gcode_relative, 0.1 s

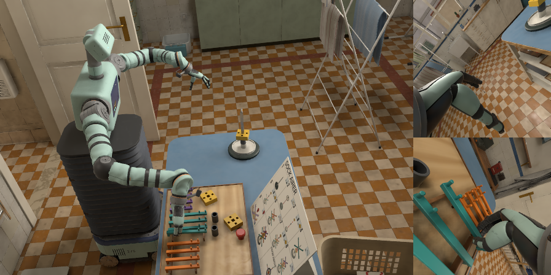R 390 -662 60, -29 0 -96, -2 -100 0, 7, tips 13 30 104, 20 49 105, 6 49 105. L 505 241 150, 0 0 -100, -100 0 0, 81, tips 13 10 103, 18 -89 104, 3 -90 105. Base. Camera 599 -1639 1256, -4 79 -61, 99 -3 -10

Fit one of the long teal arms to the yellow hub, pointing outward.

T1 G91 G1 X-0.1 Y-0.6 Z1.8 A0.0 B0.0 C0.0 S0.0
